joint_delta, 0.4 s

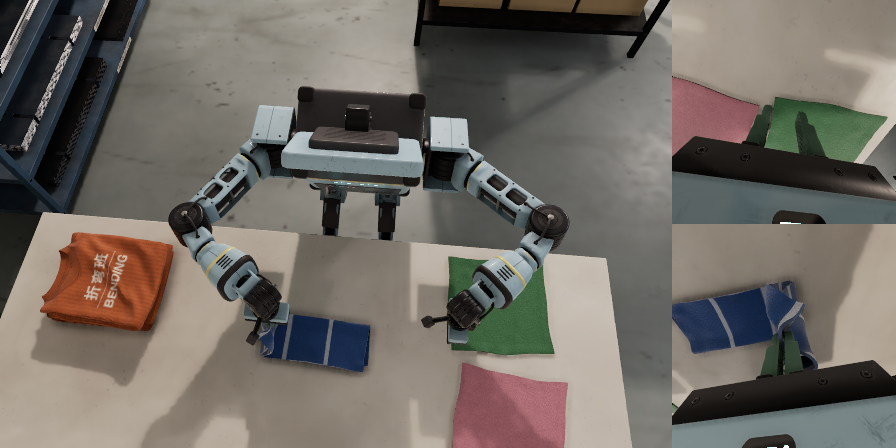R joints 120 37 -85 92 -88 100 -125, 543 -202 993, -1 -5 -100, 0 -100 5, 4. L joints 128 53 -101 101 97 -87 -43, 512 296 960, -1 -1 -100, -100 0 1, 34. Torso joints 407. Base. Camera 945 60 2418, -45 -7 -89, -10 99 -3

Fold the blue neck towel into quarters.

R509420494474493517553496 B500500500
